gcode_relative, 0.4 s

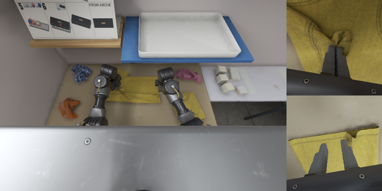R 508 -120 832, 17 0 -99, -99 0 -17, 26. L 516 196 812, 4 0 -100, 89 -46 4, 2. Base. Head 0 64. Camera 112 0 1519, 44 0 -90, 0 -100 0

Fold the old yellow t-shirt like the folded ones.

T2 G91 G1 X17.8 Y6.3 Z4.7 A0.0 B-2.2 C1.8 S2.9
